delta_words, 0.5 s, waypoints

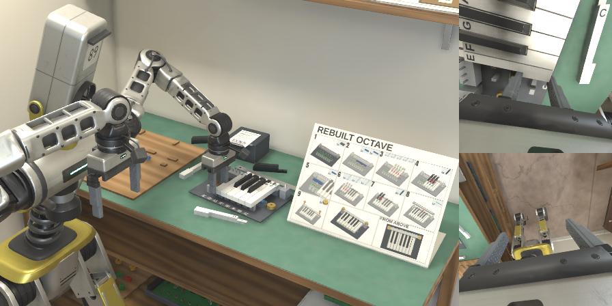R -221 692 1132, 0 100 0, -51 0 -86, 110. L -14 989 1703, 0 100 0, -60 0 -80, 46. Base. Camera 1033, 1 46 89, 100 -2 0

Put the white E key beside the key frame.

R right 0 L left 1 up 18 away 2 tipaway 0 close 10 B500500500
